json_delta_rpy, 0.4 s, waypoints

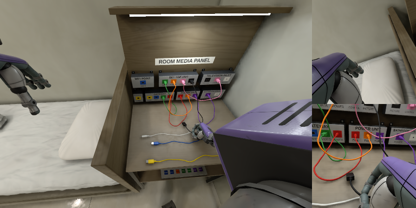R 308 -366 818, 41 30 -86, 72 -69 10, 0, tips 18 39 107, 19 51 109, 6 45 62, -10 43 56. L 468 153 1187, 0 0 -100, -100 0 0, 96, tips 15 12 123, 21 -106 124, 4 -106 125, -13 -107 122. Base. Head -27 46. Camera 130 -36 1377, 62 -31 -72, -45 -89 0

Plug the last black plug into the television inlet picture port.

{"right": {"position": {"x": -6.1, "y": -31.7, "z": -12.2}, "rotation": {"roll": 0.4, "pitch": 0.7, "yaw": -6.8}, "thumb": {"thumb_x": 1.1, "thumb_y": 11.6, "thumb_z": -6.5}, "index": {"index_x": 3.2, "index_y": -11.9, "index_z": -8.1}, "middle": {"middle_x": 0.0, "middle_y": -0.2, "middle_z": 0.6}, "ring": {"ring_x": 0.0, "ring_y": -0.5, "ring_z": 0.3}}, "left": {"position": {"x": 0.0, "y": 0.0, "z": 0.2}}}
